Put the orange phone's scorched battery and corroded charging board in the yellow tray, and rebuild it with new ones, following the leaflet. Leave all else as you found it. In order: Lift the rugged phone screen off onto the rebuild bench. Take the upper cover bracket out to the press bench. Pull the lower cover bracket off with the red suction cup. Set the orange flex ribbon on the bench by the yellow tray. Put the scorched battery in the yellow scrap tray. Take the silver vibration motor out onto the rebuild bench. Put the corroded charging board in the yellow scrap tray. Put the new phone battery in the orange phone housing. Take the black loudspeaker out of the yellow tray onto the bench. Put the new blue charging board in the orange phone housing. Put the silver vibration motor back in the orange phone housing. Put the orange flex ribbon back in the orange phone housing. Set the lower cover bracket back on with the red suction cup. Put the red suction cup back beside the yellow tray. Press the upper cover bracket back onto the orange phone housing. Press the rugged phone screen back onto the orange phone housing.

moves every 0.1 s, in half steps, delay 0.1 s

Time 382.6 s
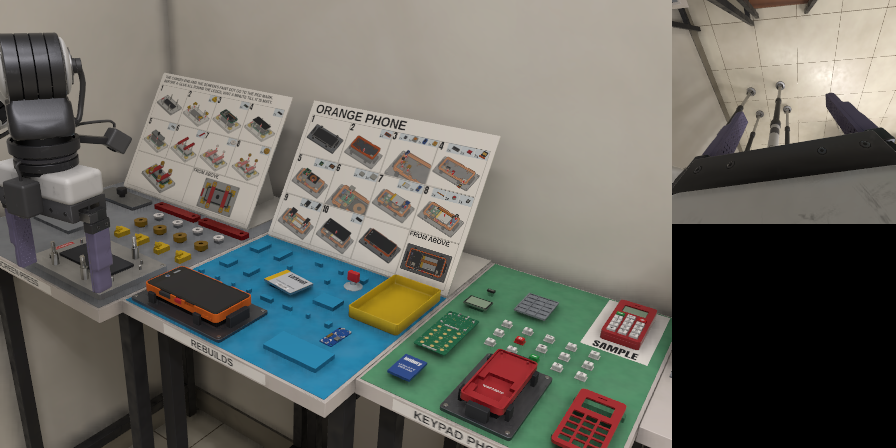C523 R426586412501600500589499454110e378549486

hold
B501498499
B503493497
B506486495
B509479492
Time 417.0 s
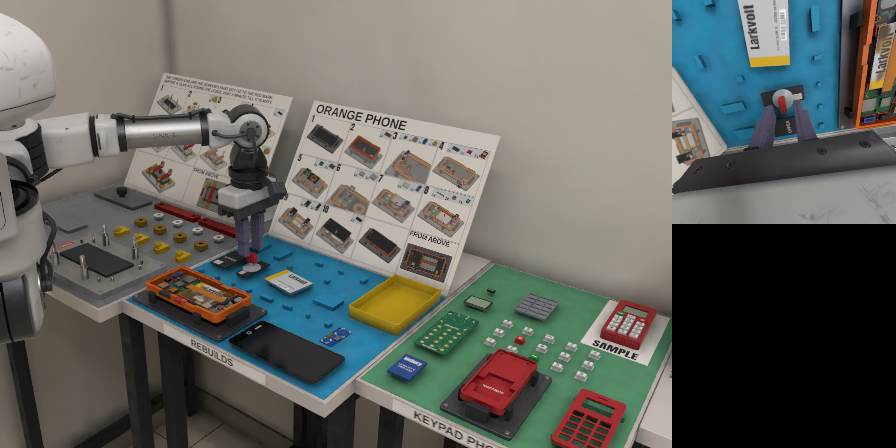C523 R465625515500600501443500418026e381570481

R489476477499468506540
R488490472498464508540
R489496470498464508540
R486498472498464508540e495484495
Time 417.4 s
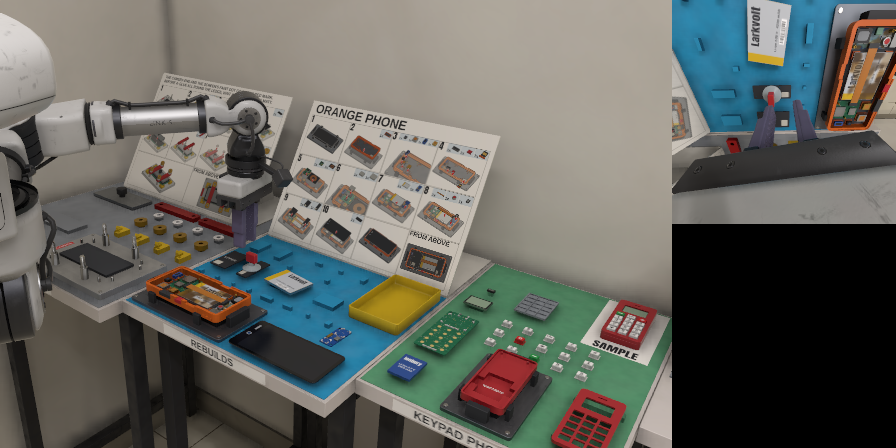C523 R463620511495600500463498407026e380565480

R486500472498464508540e494478492
R486500472499464506540
R488500472499462506540
R488498474498462508540
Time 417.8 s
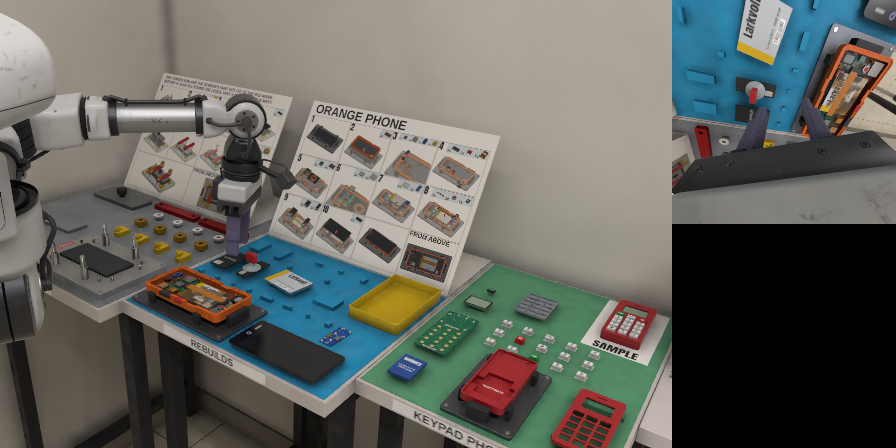C523 R460620505492600497489496401054e379562479

R488500472496464507540
R487500470496464507500
R486500472498464508500
R488500472498464508500e494482492
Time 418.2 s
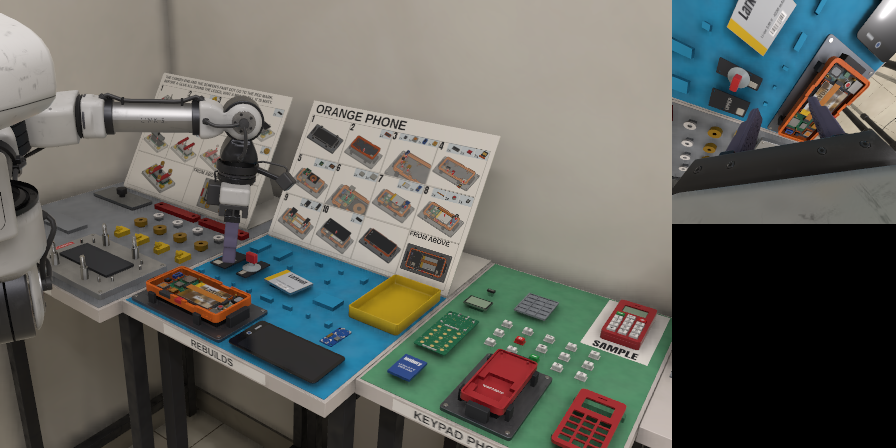C523 R457619499488599493516495401066e378560478

R488500472499462506500e494478490
R489498470499462506500e492484492
R489500470498464508500e492486492
R488500472498464508500
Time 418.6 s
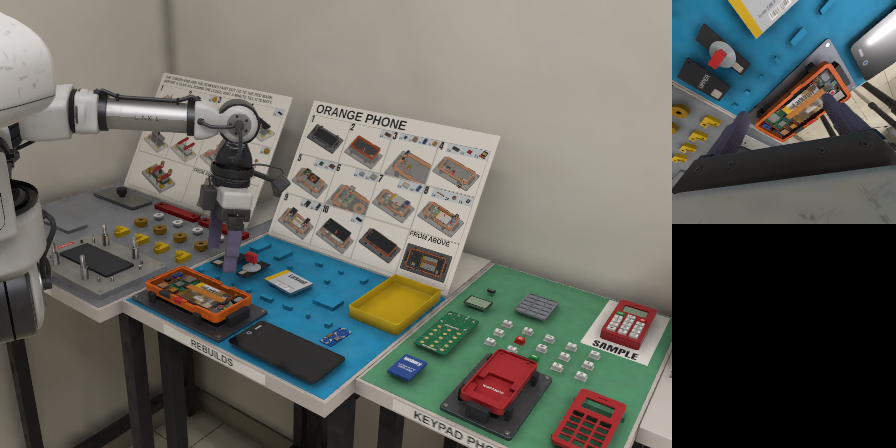C523 R455619493486598489542496409101e376557476

R489500470498464508500
R488500472499464506500
R488502472499464506500
R488508472498464508500
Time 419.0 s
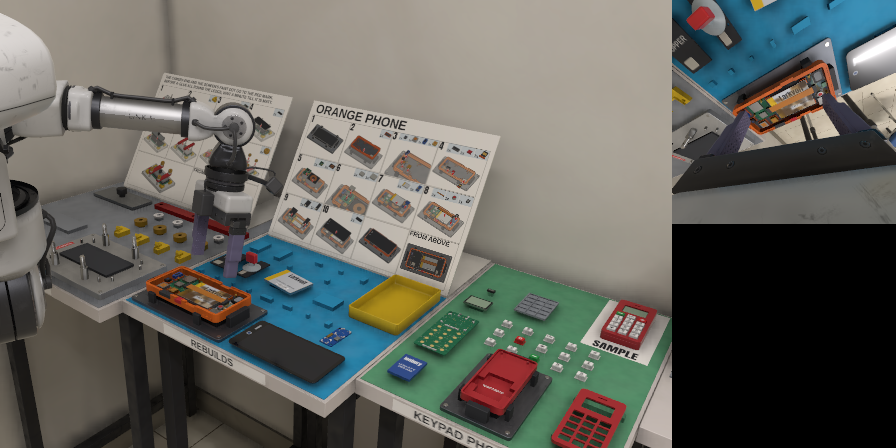C523 R452619487485598484564498423101e375554474

R490514473496466507500
R493526480497474503500
R495532486500482502500e496504499
R498524493
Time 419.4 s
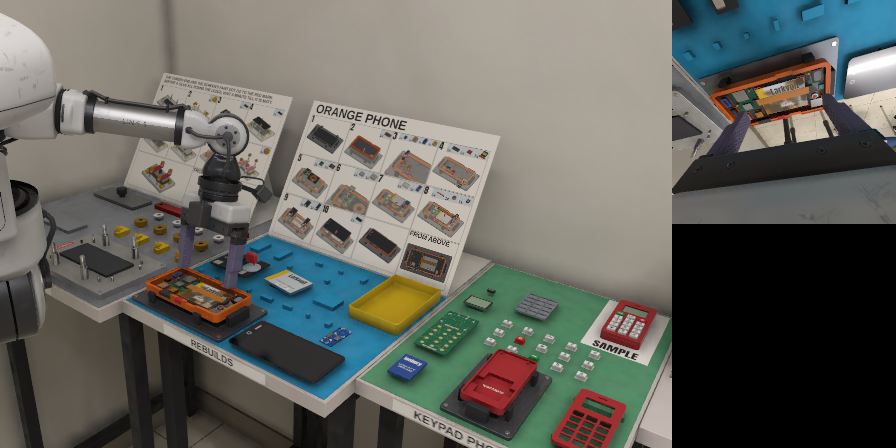C523 R451623482485597480579499439101e372554473

hold
hold
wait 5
R500512500
R498522501
